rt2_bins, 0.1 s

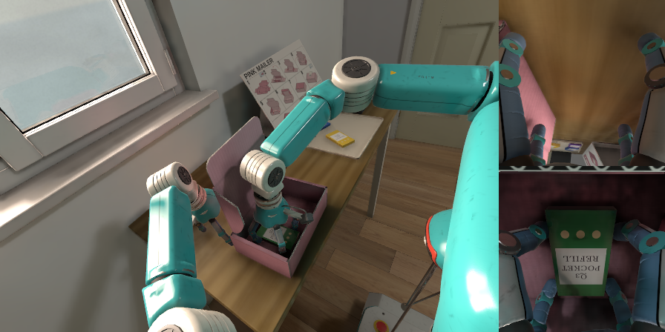R 452 70 757, 1 0 -100, 66 76 0, 78, tips 0 -47 123, 45 0 123, 0 45 123, -47 0 123. L 589 107 782, -4 -38 -92, 65 69 -32, 126, tips 0 72 123, 73 0 123, 0 -73 123, -73 0 123. Base. Camera 205 341 1273, 57 -55 -61, -78 -59 -20

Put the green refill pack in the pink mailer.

0 128 128 128 128 128 128 84 128 127 128 128 128 128 128 129 128 126 128 128 128 128 128 128 128 128 0 128 128 128 128 128 128 128 128 128 128 128 128 128 128 128
